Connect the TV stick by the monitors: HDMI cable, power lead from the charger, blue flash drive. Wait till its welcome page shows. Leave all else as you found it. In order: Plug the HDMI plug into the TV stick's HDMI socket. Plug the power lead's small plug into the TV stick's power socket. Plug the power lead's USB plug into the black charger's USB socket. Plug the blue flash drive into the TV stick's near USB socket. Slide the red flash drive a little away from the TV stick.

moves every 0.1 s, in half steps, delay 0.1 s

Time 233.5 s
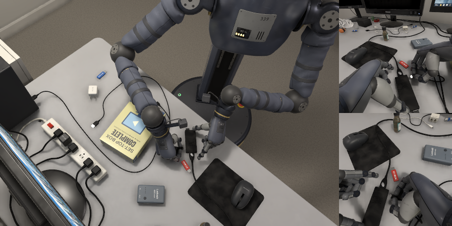C561 R529753348553579532497539408000t517534608i519554608m507544565r490542558l479541553e471715429 L544749356449586497491498600072t515512623i515394623m507457574r490459566l478461559e643734394

L500524507
L500518500
hold
hold
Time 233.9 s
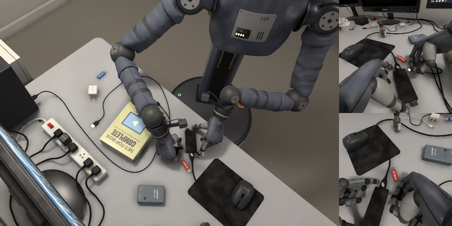C561 R529753348553579532497539408000t517534608i519554608m507544565r490542558l479541553e471715429 L544753357449586497492498600072t515512623i515394623m507457574r490459566l478461559e644734396

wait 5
L498500501t501497501i500503501
L496500500t501491501i500510502
Lt500491501i500511502
Lt500495501i500508501
Lt500489502i500512502
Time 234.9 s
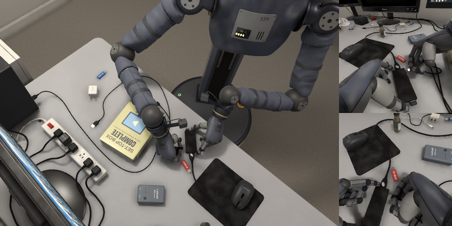C561 R529753348553579532497539408000t517534608i519554608m507544565r490542558l479541553e471715429 L544753357449586497492498600063t515507624i515401625m507457574r490459566l478461559e643734396

Lt501467502i501532501m500500498r500500498l501500498
Lt502446496i503551495m500500497r500500497
Lt503442493i504557491m500500497l501500497
L500500500t503442492i504557490m500500497r500500497
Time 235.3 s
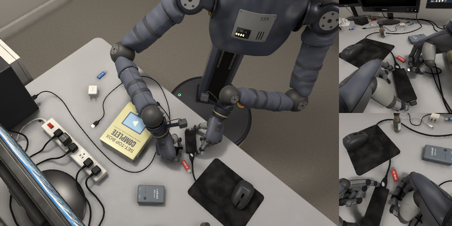C561 R529753348553579532497539408000t517534608i519554608m507544565r490542558l479541553e471715429 L544752357449586497492498600059t515504625i515402625m507457572r490459563l479461558e643734396

Li505558490m500500497r500500497l501500497
Lt503446492i506561490m500500497
Lt503448492m500500497r500500497l500500498
Lt504449492m500500497l500500498
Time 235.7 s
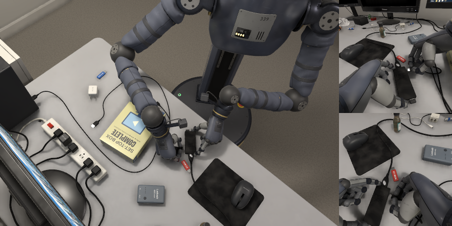C561 R529753348553579532497539408000t517534608i519554608m507544565r490542558l479541553e471715429 L544752357449586497492498600057t515500625i514398623m507457568r491459560l480461554e643734396

hold
R501498502 L500498500t502450492i509564491m500500497r499499498l500499498
R500498507502502499500 L501490502496500500500
R499498513501504497500 L499482503490500499500
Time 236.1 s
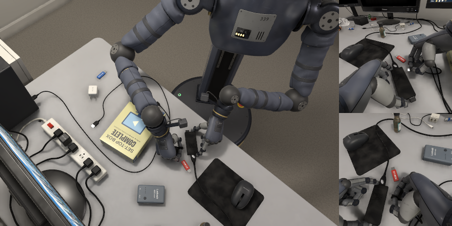C561 R529753349554578532496540408000t517534608i519554608m507544565r490542558l479541553e471715430 L544752357449586496492499600057t516499625i511398622m507457564r490459557l479460552e643734396

R498498515 L499486503487500499500t500451492m500499499r500499499l500499499
R499496517501504497500 L499490503486500500500
R499496517501506497500 L500494504483500499500e506498499
R497496518500506496500 L500494504483500499500
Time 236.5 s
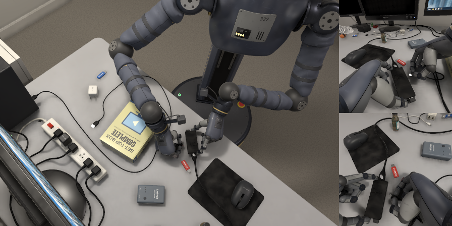C561 R529752352556577530494540408000t517534608i519554608m507544565r490542558l479541553e469714434 L544749357450585487492510599057t515498625i512397622m507456563r490458556l478459551e643734396

R497496518 L499494503483500499500t500451492i509566490m500499500r500499499l500499500
R499498517501504497500e496502519 L499494503483500499500
R497498514501504497500 L499494503483500499500
R497498514501504497500 L500494504486500500500t500452492
